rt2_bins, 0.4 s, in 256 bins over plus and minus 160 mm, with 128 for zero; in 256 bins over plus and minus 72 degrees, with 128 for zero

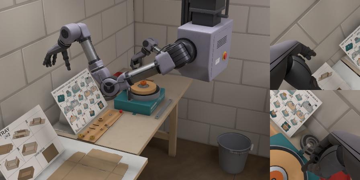R 627 -325 239, 0 0 -100, 92 39 0, 8, tips 16 35 124, 22 60 126, 5 56 124, -12 43 56, -28 40 51. L 593 425 527, 0 0 -100, -100 0 0, 96, tips 15 12 123, 26 -105 124, 5 -106 125, -16 -106 122, -40 -102 103. Base. Camera -681 1638 1202, 51 -75 -43, -83 -55 -1

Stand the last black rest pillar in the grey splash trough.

0 128 109 142 128 128 128 255 128 128 128 128 128 128 128 128 128 128 128 128 128 128 128 128 128 128 128 128 128 0 128 128 128 128 128 128 128 128 128 128 128 128 128 128 128 128 128 128
